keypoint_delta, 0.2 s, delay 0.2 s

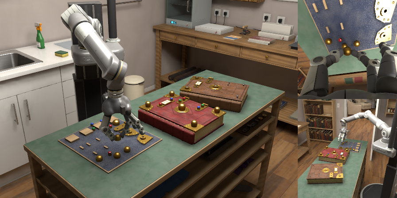R -128 651 1069, 0 100 -1, 85 0 53, 21, tips 0 -23 175, 30 100 174, 0 21 177, -30 100 174. Base. Camera 1616, 0 42 91, 100 0 0

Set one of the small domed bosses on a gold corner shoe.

R549488581519500503483500499t500516494i500495502m500477490r500495502 B500500500
